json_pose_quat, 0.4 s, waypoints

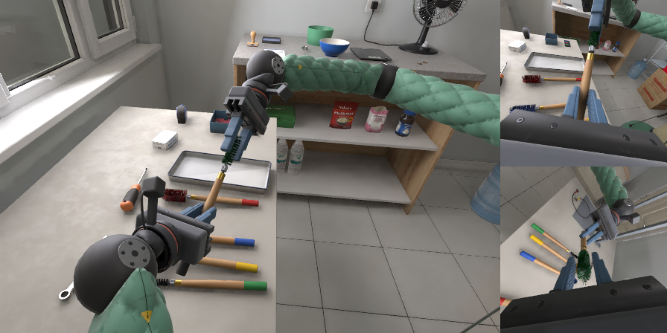R 799 -152 268, 16 82 -55, 37 47 80, 31. L 821 -36 200, -17 -91 -38, -98 19 0, 17. Camera 680 308 577, 14 -79 -59, -98 -20 4
{"right": {"position": [0.799, -0.152, 0.268], "rotation": [0.020, -0.207, -0.856, -0.473], "gripper": 0.031}, "left": {"position": [0.821, -0.036, 0.200], "rotation": [0.431, 0.529, -0.639, 0.356], "gripper": 0.017}}

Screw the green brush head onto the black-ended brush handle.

{"right": {"position": [0.798, -0.152, 0.269], "rotation": [-0.191, 0.195, -0.860, -0.431]}, "left": {"rotation": [0.431, 0.529, -0.638, 0.356], "gripper": 0.000}}
